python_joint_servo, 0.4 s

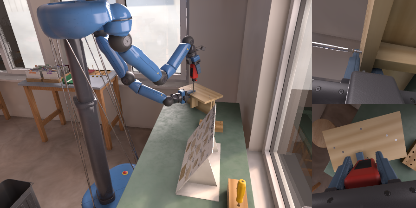R joints -19 37 90 -6 -108 -166, 648 -44 1110, 33 1 -94, 3 -100 0, 46. L joints -36 19 47 -117 -47 36, 644 -16 932, 100 8 1, 1 0 -100, 19. Torso joints 764. Base. Camera -248 -1307 1648, 37 81 -46, 90 -44 -6
right.servo_j([-0.328, 0.645, 1.568, -0.097, -1.890, -2.894])
right.gripper.move(0.046)
left.servo_j([-0.630, 0.325, 0.814, -2.037, -0.817, 0.624])
left.gripper.move(0.019)
torso.move(0.764)
base.move(0.000, 0.000, 0.000)

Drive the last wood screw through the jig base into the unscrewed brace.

right.servo_j([-0.329, 0.619, 1.566, -0.100, -1.849, -2.883])
right.gripper.move(0.036)
left.servo_j([-0.628, 0.317, 0.843, -2.007, -0.800, 0.590])
left.gripper.move(0.000)
